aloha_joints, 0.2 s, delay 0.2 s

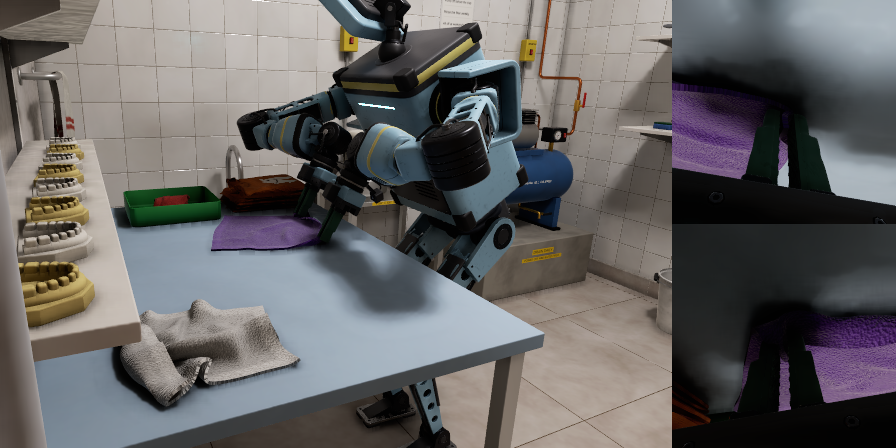R joints 103 20 -97 136 42 -104 109, 362 -45 786, 46 2 -89, -7 100 -1, 9. L joints 108 47 -101 143 -140 86 -88, 394 158 782, 45 -6 -89, 15 99 0, 9. Torso joints 338. Base. Camera 885 1126 1129, -45 -85 -28, -89 46 3
[1.890, 0.824, -1.769, 2.501, -2.440, 1.493, -1.538, 0.08, 1.799, 0.342, -1.696, 2.378, 0.740, -1.820, 1.895, 0.08, 0.338, 0.000, 0.000, 0.000]

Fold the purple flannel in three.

[1.891, 0.826, -1.768, 2.506, -2.441, 1.497, -1.536, 0.24, 1.822, 0.335, -1.712, 2.387, 0.755, -1.815, 1.921, 0.27, 0.338, 0.000, 0.000, 0.000]
